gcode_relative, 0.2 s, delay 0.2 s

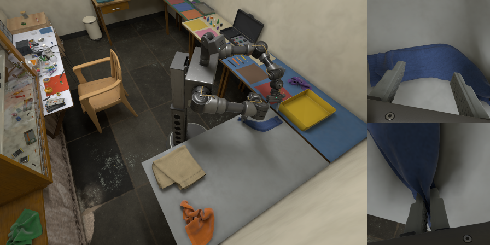R 443 11 774, 0 1 -100, -27 -96 -1, 6. L 645 61 910, 17 -55 -82, -96 -30 0, 66. Base. Camera 126 -976 2038, -12 55 -83, 98 22 1

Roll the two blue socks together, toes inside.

T1 G91 G1 X1.2 Y-0.9 Z7.0 A0.6 B-0.2 C0.0 S4.4
T2 G91 G1 X-2.7 Y0.7 Z1.8 A-2.1 B-0.5 C-1.5 S66.1
